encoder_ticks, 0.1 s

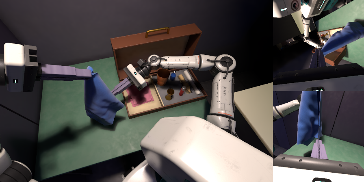R joints 115 48 -113 101 -3 40 100, 469 2 1012, 2 96 -29, 100 -2 0, 2. L joints 116 27 -49 59 -47 104 -137, 410 71 1274, -11 -82 -56, 38 48 -79, 2. Torso joints 207. Base. Camera 123 88 1584, 44 -29 -85, -56 -83 -1
3359,2589,760,3197,2019,2507,3183,2,3372,2359,1487,2719,1512,3227,488,2,207,0,0,2048

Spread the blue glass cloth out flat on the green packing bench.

3358,2589,761,3197,2019,2507,3183,0,3372,2359,1487,2719,1512,3227,487,0,207,0,0,2048
